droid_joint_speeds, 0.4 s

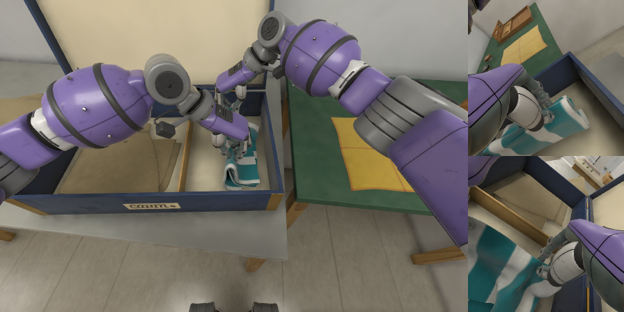R joints 100 14 -66 54 95 -74 -59, 601 9 123, 0 0 -100, -2 100 0, 1, tips 19 41 123, 26 58 126, 3 56 125, -12 51 122. L joints 89 36 -67 108 84 -67 -26, 442 7 125, 0 0 -100, -2 100 0, 3, tips 16 -41 123, 22 -59 126, 3 -59 126, -13 -53 122. Torso joints 400. Base. Head 0 55. Camera 169 0 509, 57 0 -82, 0 -100 0

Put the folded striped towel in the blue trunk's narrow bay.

[-0.05, -0.15, -0.02, -0.16, -0.05, 0.09, -0.05, 1.00, 0.000, 0.000, 0.000, 0.000, 0.000, 0.000, 0.000, 0.000, 0.000, 0.000, 0.000, 0.000, -0.07, 0.14, -0.06, -0.01, 0.04, 0.11, -0.17, 1.00, 0.000, 0.000, 0.000, 0.000, 0.000, 0.000, 0.000, 0.000, 0.000, 0.000, 0.000, 0.000, -0.001, 0.000, 0.000, 0.000, 0.00, 0.00]
